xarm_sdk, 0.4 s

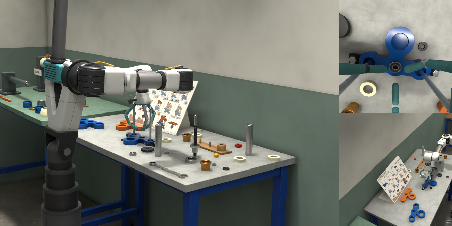R 489 133 39, 0 0 -100, 33 94 0, 40, tips 0 -26 167, 23 13 167, -23 13 167. Base. Camera -831 -1868 644, 58 79 -21, 80 -59 1
arm.set_servo_cartesian([489.1, 132.9, 39.2, 179.8, -0.1, 160.7])
arm.set_gripper_position(192)
arm.move_thumb(0.0, -26.3, 167.1)
arm.move_index(22.6, 13.0, 166.7)
arm.move_middle(-22.7, 13.1, 167.0)
base.move(0.0, 0.0, 0.0)

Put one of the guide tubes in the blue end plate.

arm.set_servo_cartesian([489.2, 132.7, 46.9, 179.9, -0.1, 160.7])
arm.set_gripper_position(201)
arm.move_thumb(0.0, -27.4, 168.1)
arm.move_index(23.1, 13.8, 167.7)
arm.move_middle(-23.8, 14.1, 168.0)
